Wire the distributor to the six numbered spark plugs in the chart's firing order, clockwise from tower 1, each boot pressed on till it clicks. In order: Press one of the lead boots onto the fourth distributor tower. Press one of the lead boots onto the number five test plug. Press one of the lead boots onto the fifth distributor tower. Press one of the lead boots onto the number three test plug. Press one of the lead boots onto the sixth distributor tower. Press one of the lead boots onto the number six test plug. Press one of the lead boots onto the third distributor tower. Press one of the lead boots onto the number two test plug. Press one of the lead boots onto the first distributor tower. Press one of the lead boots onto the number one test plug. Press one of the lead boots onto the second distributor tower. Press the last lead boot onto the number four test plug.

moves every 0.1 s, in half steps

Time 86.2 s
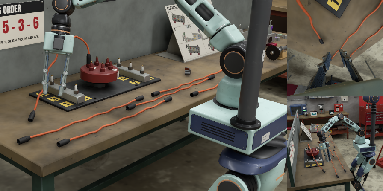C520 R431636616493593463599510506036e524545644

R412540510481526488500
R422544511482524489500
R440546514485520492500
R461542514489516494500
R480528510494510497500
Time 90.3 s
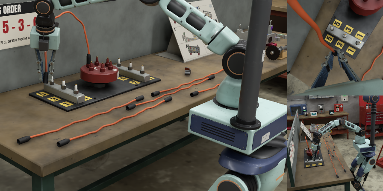C520 R420636658494596528600505507016e511553630

R507482574535492500500
R506486573535492500500
R503496575535492500500
R496502571533492500500
R495508563525494501500
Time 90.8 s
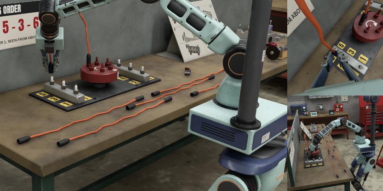C520 R421634676491584554599501515016e511551626

R495508545518496502500
R497506524511498501500
hold
hold
hold
hold
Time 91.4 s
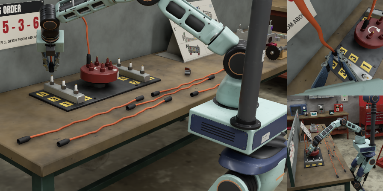C520 R420636682489579561599501516016e510552625

R501506501e501502510
R501514501
R503520503
R500520500
R500520500
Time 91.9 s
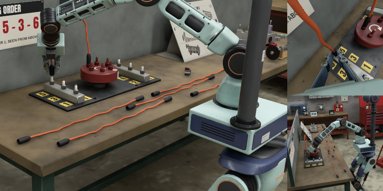C520 R421639682490579561599501516016e509554626

R500520500
R500520500
R501520499
R500526500
R501530499
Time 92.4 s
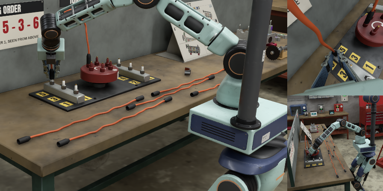C520 R421643682489578561599501516016e508555626

R501528499
R501532499
R501532499
hold
hold
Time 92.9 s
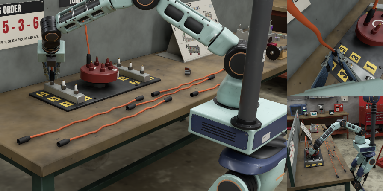C520 R421645682489578562599501516016e508556626

R501512499
R501502499
R501498499
R501496499
hold
hold
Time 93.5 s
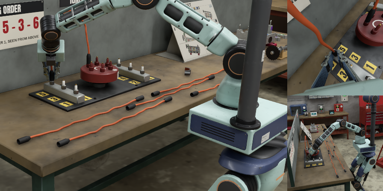C520 R421645682489579561599501516016e508556626

R501496499499500499511
hold
hold
hold
R500494492499498499500
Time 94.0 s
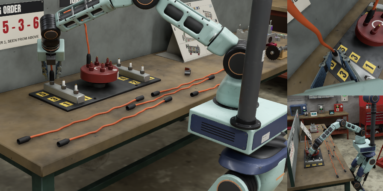C520 R421644682490579561599500516028e508556626

R505484476497494494500
R514474458498488489508
R520472444495484483500
R526474439493480477500
R533482438493478474500
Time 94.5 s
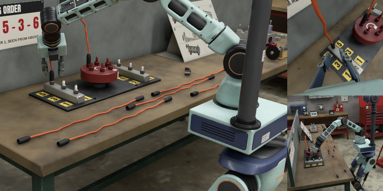C520 R425638671492582556595489529036e512549624

R539488438493476471500
R540492437492474470500
R538492441493474471500
R538494441493476471500
R537492440492476470500e507490499
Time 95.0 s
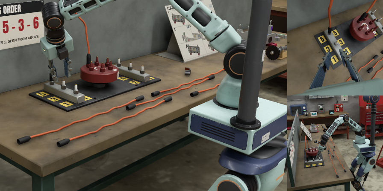C520 R435635654501586550580469551036e516543621

R538494441492476470500
R538494444492476473500
R540494440492476473500
R540492443492476470500
R542494454492476470500
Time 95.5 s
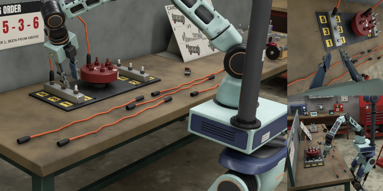C520 R446633638514588545555455571036e517540619

R548498470493476471500
R557498489493476471500
R562500506492476473500
R566502516492476473500
R568502522493474471500
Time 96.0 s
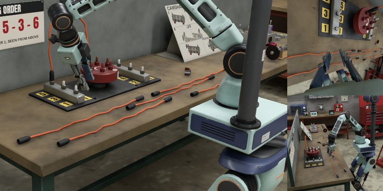C520 R461633636525586544524450583036e522536620

R568500522492474470500
R567500520492476470500
R567502520493478471500e519490521
R567504523493476471500
R565504527493474471500
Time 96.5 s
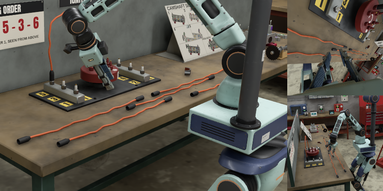C520 R480634642537581546490455589036e528532625

R558506531493476471500
R549510542493476471500
R540516553493476471500
R535520557493476471500
R532520560493474471500
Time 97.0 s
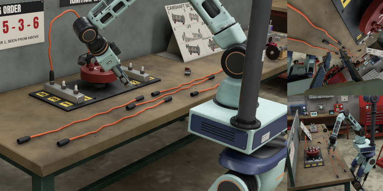C520 R493637654546573550459468585036e529532630

R529520560492474473500
R531522561492474473500
R531522561493476471500
R528524555494476473500
R522530545494476476500
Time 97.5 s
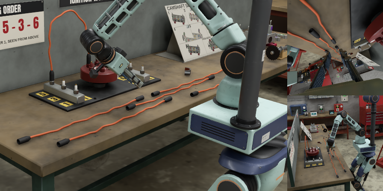C520 R500643669552565556436486575036e527537637

R517534531494480478500e483528523
R508536517495484483500
R502528509496490490500
hold
hold
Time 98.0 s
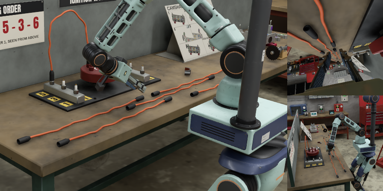C520 R503651675553559561424501565036e523542640

hold
hold
R501516501500500500490
R503532503503500500500
R504540504
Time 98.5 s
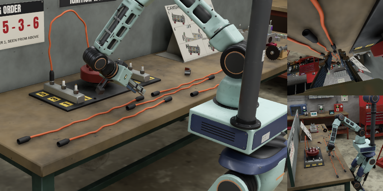C520 R504655675553559561424500565025e522544641

R504538504
R504528504
R503516503
hold
hold
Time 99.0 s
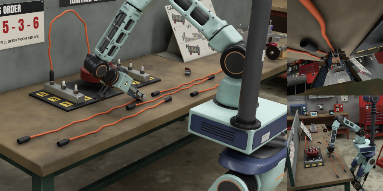C520 R505660676553559561424500565026e519548642

R500500500500500500474
hold
hold
hold
hold
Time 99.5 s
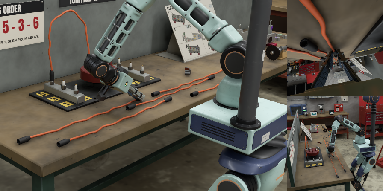C520 R505660676553559561424500565017e519548642

hold
hold
hold
R499486501494500505500
R500470503487500512500
R500454508481502517500
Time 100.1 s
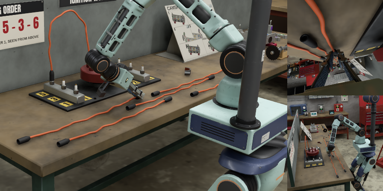C520 R504657676550564559424499565016e523544642

R494446514476502521500
R483444523475504523500
R476450530473504524500
R467454538472506525500
R465456542473506524500
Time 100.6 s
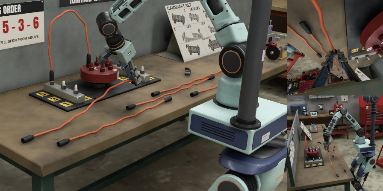C520 R499643683535585540427499568016e543530646

R462456545475506526500e552490531
R462458542475506526500
R465458542473508527500
R462460542474508528500
R464460543474506528500
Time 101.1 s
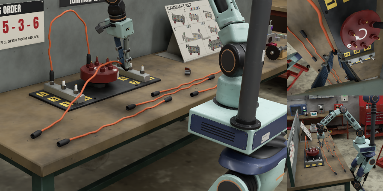C520 R489631695514598515432498573016e555529654

R465464542475506526500
R467470538477510526500
R471476537480516526500
R477484534483520526500
R480492532486522526500
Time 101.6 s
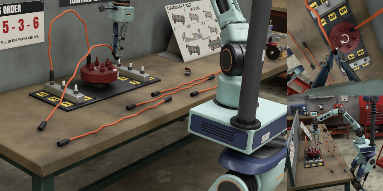C520 R481623705490599495441498581016e561534664

R481498530486524526500
R483498529487526525500
R483498529487526525500
R482498527487526525500
R480498526487526525500
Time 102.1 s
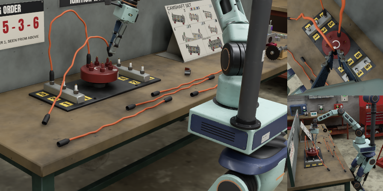C520 R476623713466593488462497592016e569537670

R480498523489528523500
R479500519493530519500
R478502514496532517500
R475504511498534513500
R477504510499536511500
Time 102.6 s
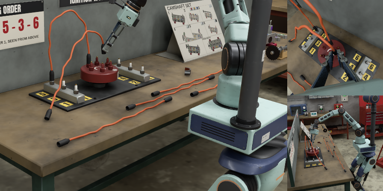C520 R470623718448585496490499600016e573536670

R475504509501536510500
R477502507500532508500
R480502505500526508500
R487504504500520506500
R493502501500510503500
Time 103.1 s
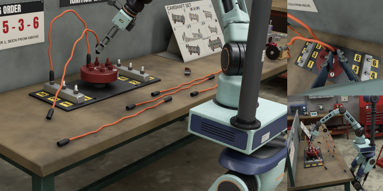C520 R465624720442581510516500599016e570532665

hold
hold
hold
hold
hold
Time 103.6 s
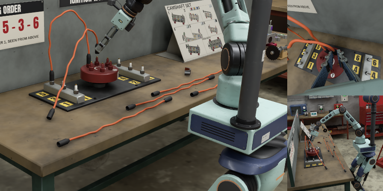C520 R464624720442581511518500598016e570532665

R500506500
R500512500
R500518500
R500520500
R500520500
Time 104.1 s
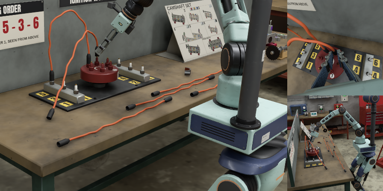C520 R464627720442581511518500598016e570533666

R500520500
R500520500
R500520500
R500524500
R500524500
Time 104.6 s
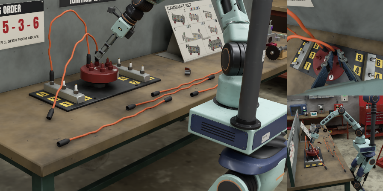C520 R464632720441580512518499598016e569535668

R500526500
R500528500
hold
hold
hold
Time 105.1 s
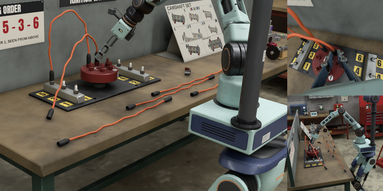C520 R464633720440580512518499598016e570536669

R500510500
R500500500
R500496500
hold
R500496500
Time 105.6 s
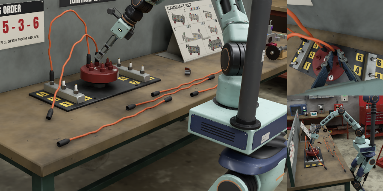C520 R464633720442581511518500598016e569536668

hold
hold
hold
R500496500500500500511
hold
